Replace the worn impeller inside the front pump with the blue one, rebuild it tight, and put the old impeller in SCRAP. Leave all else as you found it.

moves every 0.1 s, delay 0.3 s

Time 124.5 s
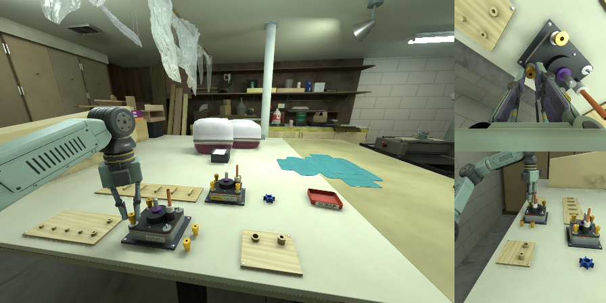C516 R430572336499600500581501559018e416543253

R501500501500444499500e501499500
R501500501500444500500e500500501
R502500501500445500500e502496499
R501500501500444500500e502497499
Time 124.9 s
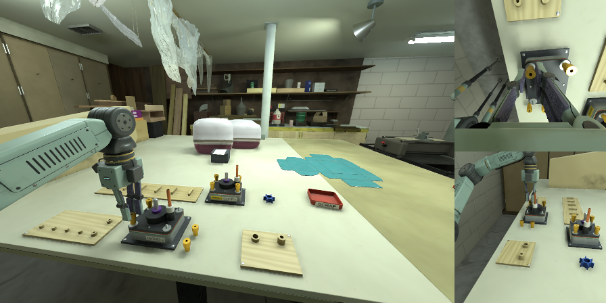C516 R430572336500600500512500599018e416543253

R501499501501448500500e503496498
R501500501500469500500
R501500501500489500500
hold
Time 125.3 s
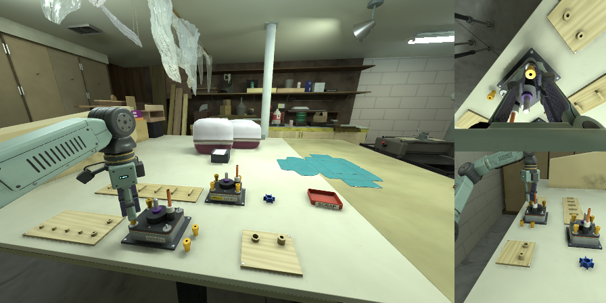C516 R430572336500600500434500575018e416542252

hold
R501500501501501500510
R501500501501506500506
R501500501500524500500
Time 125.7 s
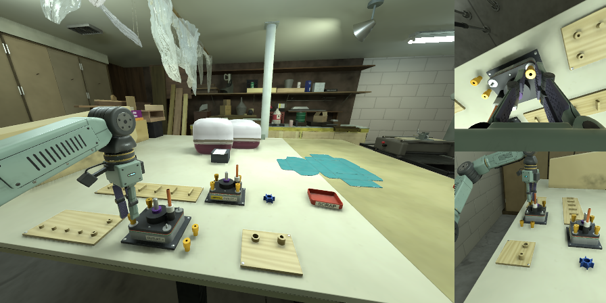C516 R430572336500600500416500554018e417541252

R500500500500544500500
R499500500500553500500
R499500500500554500500
R500500500500554500500e491520513
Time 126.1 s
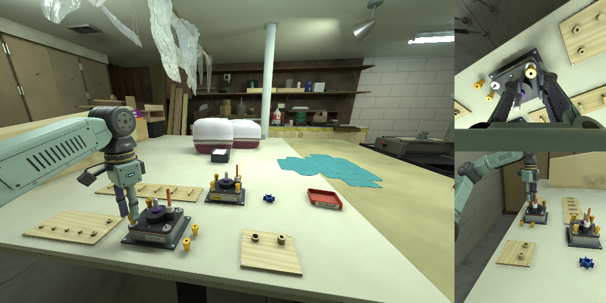C516 R430572336500600500426500567024e416542252

R500500500500554500500e494515510
R500501500500554500500e498506505
R501500500500554501500e500500501
R501500500500554501500e500499501
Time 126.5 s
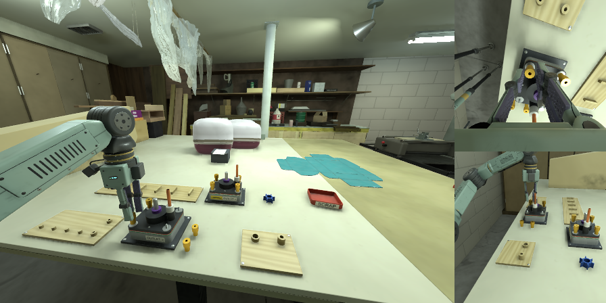C516 R430572336500600500497500600024e412551257

R500500500500554500500e500499500
R499500500500554500500e500500500
R500500500500554500500e500501500
R500500500500554500500e500501500
